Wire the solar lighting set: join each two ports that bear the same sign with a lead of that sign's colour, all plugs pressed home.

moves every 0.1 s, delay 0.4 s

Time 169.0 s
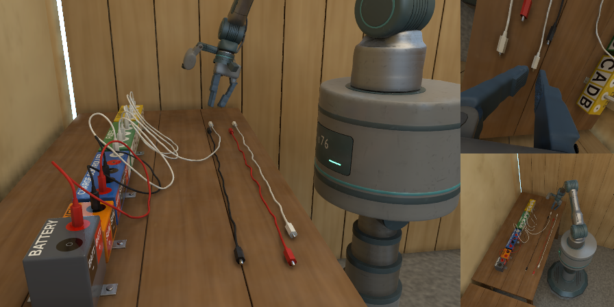C519 R484582589475594476407470479017e537451553

R501501500
hold
hold
hold
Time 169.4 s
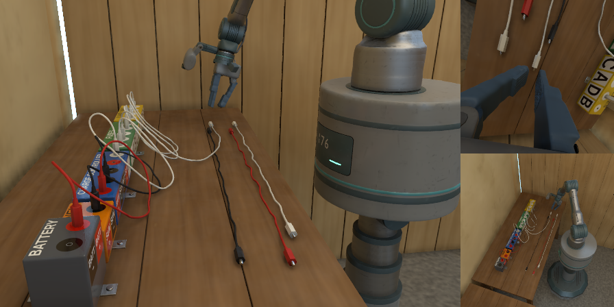C519 R484582590475594478407471479017e537451553

R498511484500502500500
R495522471500504500500
R494528468
R496525478500502500500
R500521489
R502516496
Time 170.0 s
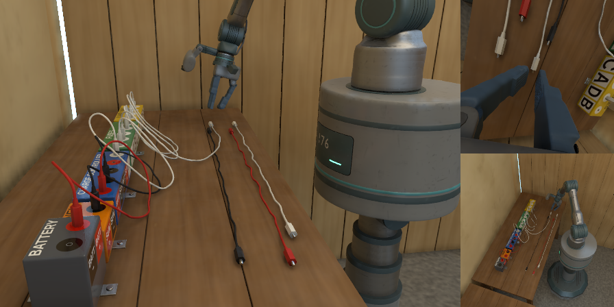C519 R484585586475594478406471480017e536451553

R503512500
R503510500500500500483
R503508500
R503507500
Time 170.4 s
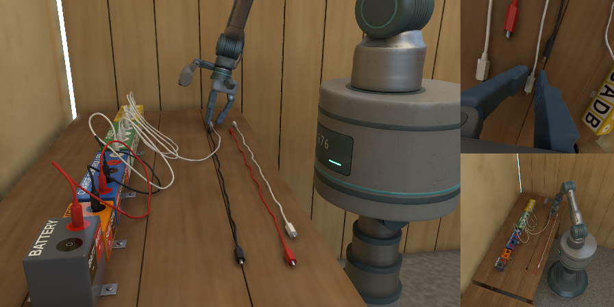C519 R482595578475594479406471483017e531455552

hold
hold
hold
hold
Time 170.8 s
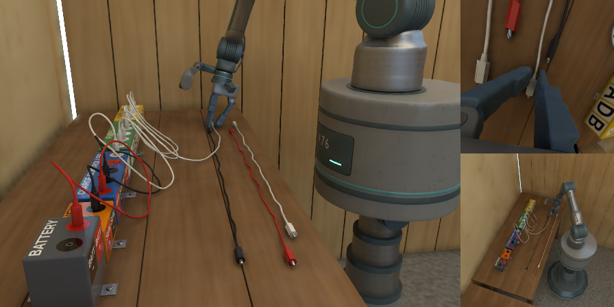C519 R482597579474594479406471483011e531457553

R502499499
R501489499499501500500
R497473498494504503500
R494459496488508506500
R486448495481513509500
R478443494477516512500
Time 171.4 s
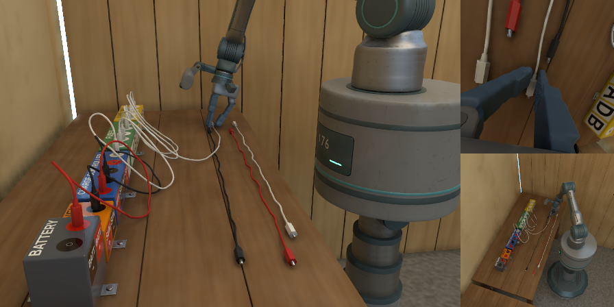C519 R483597579474594479406470483011e531457553

R470443494474517514500
R464445493474517515500
R458449493473517515500
R454452492473516514500
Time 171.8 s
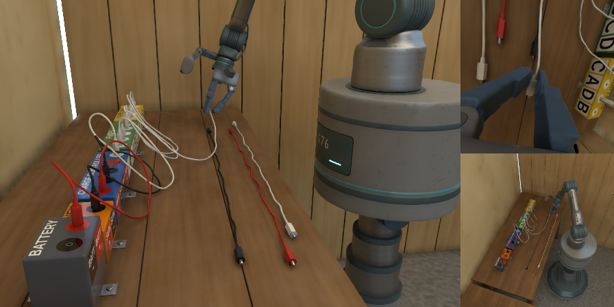C519 R480582578465588469407463498011e536450552

R450458492473516514500
R446463492473516515500
R442472492472517515500
R441483493472517514500
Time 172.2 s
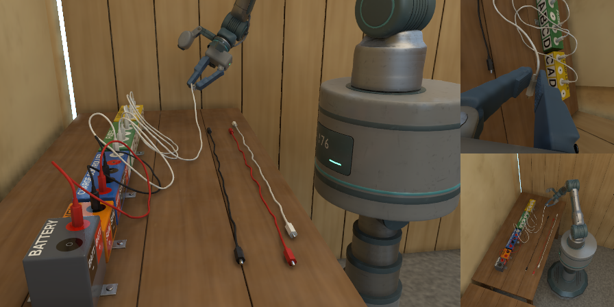C519 R465560575441566452419453535011e540448553

R443502493472516514500
R449520493473516514500
R461539495473516513500
R474549497474516512500
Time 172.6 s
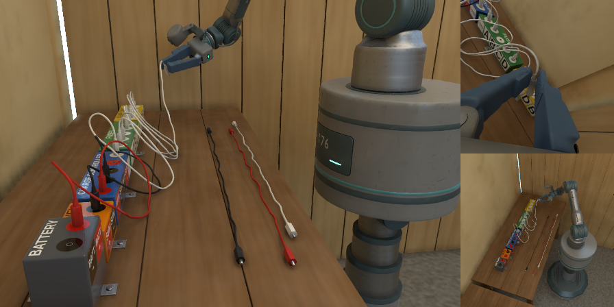C519 R443545572421534449439460568011e534454553

R488548499478514510500
R496539500484510507500
R500522500492506504500
R501509499
